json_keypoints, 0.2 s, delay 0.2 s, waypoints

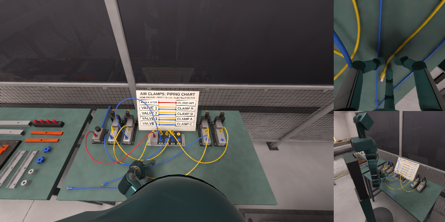R 264 210 31, 7 1 -100, -98 -17 -7, 26, tips 0 -22 153, 18 11 152, -18 11 153. Base. Head 13 51. Camera 104 17 868, 61 14 -78, 22 -97 0
{"arm": {"points": [256.2, 208.3, 150.4, 287.0, 213.5, 32.2, 241.5, 205.9, 29.1], "thumb": [0.0, -21.7, 152.6], "index": [18.4, 10.7, 152.1], "middle": [-18.3, 10.6, 152.6]}, "base": [0.0, 0.0, 0.000], "head": [0.225, 0.889]}

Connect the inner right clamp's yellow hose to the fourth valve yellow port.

{"arm": {"points": [256.1, 208.0, 149.4, 287.0, 213.4, 31.3, 241.4, 205.7, 28.1], "thumb": [0.0, -22.3, 152.6], "index": [18.8, 11.1, 152.1], "middle": [-18.8, 11.1, 152.4]}, "head": [0.227, 0.889]}
